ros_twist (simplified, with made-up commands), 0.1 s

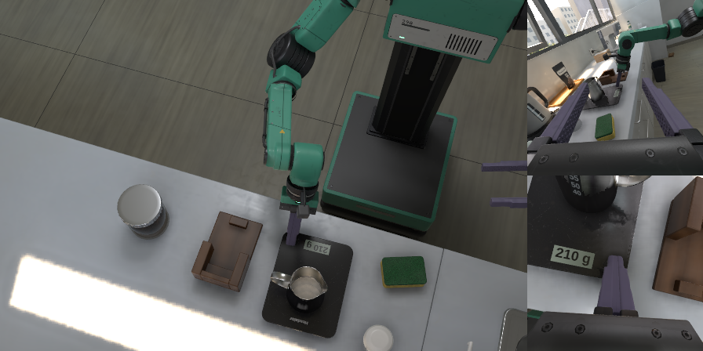R 599 -195 33, 52 1 -86, 17 -98 9, 0. L 427 173 240, 29 -95 -7, -92 -26 -29, 80. Camera 992 -82 1332, -37 -16 -91, -32 95 -4

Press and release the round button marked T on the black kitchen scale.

right_twist: {linear: {x: 0.000, y: 0.000, z: 0.000}, angular: {x: 0.00, y: 0.00, z: 0.00}}
right_gripper: {position: 0.000}
left_twist: {linear: {x: 0.000, y: 0.000, z: 0.000}, angular: {x: 0.00, y: 0.00, z: 0.00}}
left_gripper: {position: 0.080}
